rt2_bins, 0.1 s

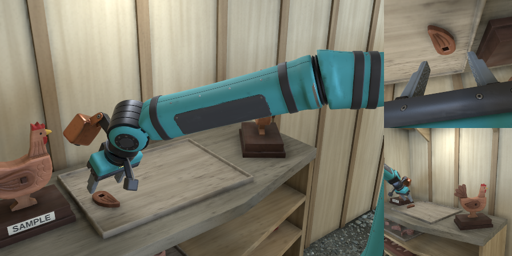R 428 494 71, 51 27 -82, -45 89 1, 64. Camera -454 515 565, 89 -24 -38, -26 -96 -1

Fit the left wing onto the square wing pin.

0 128 128 128 128 128 128 106
